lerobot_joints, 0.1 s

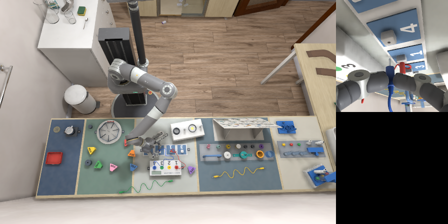R joints -65 82 -70 115 88 113 112, 583 251 865, 21 62 -76, -92 39 7, 5, tips 0 -17 158, 30 127 155, 0 12 161, -30 125 156. Torso joints 790. Base. Camera 767 264 2279, -33 5 -94, 6 100 3
{"j1.pos": -64.5, "j2.pos": 81.8, "j3.pos": -70.3, "j4.pos": 115.5, "j5.pos": 88.0, "j6.pos": 113.0, "j7.pos": 112.1, "grip.pos": 3, "thumb_x.pos": 0.0, "thumb_y.pos": -16.6, "thumb_z.pos": 158.5, "index_x.pos": 30.3, "index_y.pos": 126.5, "index_z.pos": 155.2, "middle_x.pos": 0.0, "middle_y.pos": 11.5, "middle_z.pos": 160.8, "ring_x.pos": -30.3, "ring_y.pos": 125.4, "ring_z.pos": 156.4, "t1.pos": 790.2, "forward.pos": 0.0, "left.pos": 0.0, "turn_left.pos": 0.0}

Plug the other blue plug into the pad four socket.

{"j1.pos": -64.4, "j2.pos": 82.1, "j3.pos": -69.9, "j4.pos": 115.4, "j5.pos": 88.4, "j6.pos": 113.0, "j7.pos": 112.8, "grip.pos": 0, "thumb_x.pos": 0.0, "thumb_y.pos": -5.8, "thumb_z.pos": 151.7, "index_x.pos": 30.3, "index_y.pos": 125.8, "index_z.pos": 155.7, "middle_x.pos": 0.0, "middle_y.pos": -3.3, "middle_z.pos": 152.3, "ring_x.pos": -30.3, "ring_y.pos": 126.7, "ring_z.pos": 155.1, "t1.pos": 790.1, "forward.pos": 0.2, "left.pos": 0.0, "turn_left.pos": 0.0}
